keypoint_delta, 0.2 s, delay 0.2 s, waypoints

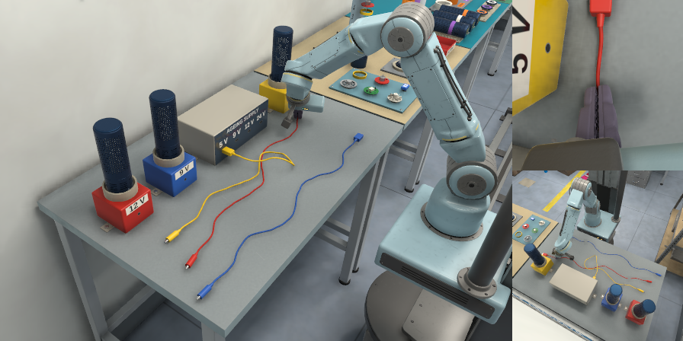R 152 759 1231, 9 90 42, 98 -1 -20, 2. Camera 773, 2 63 78, 100 -3 0

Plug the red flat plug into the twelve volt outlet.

R528492472492500498483500504
